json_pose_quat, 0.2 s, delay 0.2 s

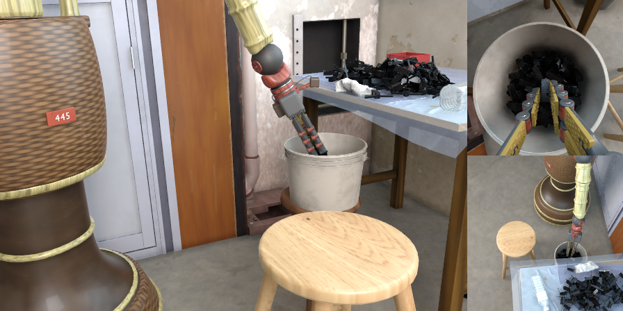R 445 587 513, 34 31 -89, 61 -79 -4, 17. Camera 977 -405 871, -61 73 -32, 78 63 -5
{"arm": {"position": [0.445, 0.587, 0.513], "rotation": [0.093, -0.921, -0.309, -0.218], "gripper": 0.017}}

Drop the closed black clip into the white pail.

{"arm": {"position": [0.446, 0.587, 0.513], "gripper": 0.035}}
